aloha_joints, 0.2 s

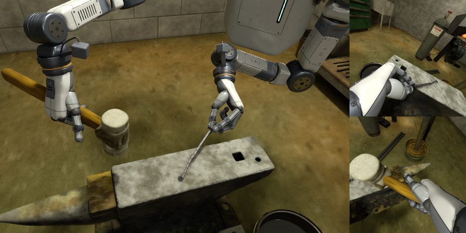R joints 75 35 -64 41 83 -79 11, 561 -258 86, -42 31 -85, 90 0 -44, 0, tips 63 97 78, 21 33 76, 5 30 63, -12 29 56, -27 33 62. L joints 0 -2 -62 107 -63 -100 149, 374 0 35, 82 -20 -54, -17 -98 11, 0, tips 15 -39 124, 24 -52 125, 5 -52 124, -10 -43 56, -22 -41 51. Torso joints 455. Camera 850 93 539, -64 -29 -71, -47 88 6
[-0.005, -0.027, -1.080, 1.865, -1.092, -1.746, 2.599, 0.00, 0.015, -0.039, 0.124, 0.024, -0.052, 0.125, 0.005, -0.052, 0.124, -0.010, -0.043, 0.056, -0.022, -0.041, 0.051, 1.305, 0.610, -1.116, 0.712, 1.446, -1.376, 0.189, 0.00, 0.063, 0.097, 0.078, 0.021, 0.033, 0.076, 0.005, 0.030, 0.063, -0.012, 0.029, 0.056, -0.027, 0.033, 0.062, 0.455]

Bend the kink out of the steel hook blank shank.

[-0.004, -0.021, -1.042, 1.934, -0.989, -1.743, 2.613, 0.00, 0.018, -0.056, 0.118, 0.021, -0.042, 0.122, 0.005, -0.044, 0.120, -0.010, -0.043, 0.055, -0.021, -0.041, 0.051, 1.298, 0.629, -1.095, 0.724, 1.475, -1.372, 0.177, 0.00, 0.064, 0.096, 0.079, 0.022, 0.031, 0.066, 0.006, 0.033, 0.057, -0.012, 0.032, 0.051, -0.027, 0.034, 0.059, 0.455]
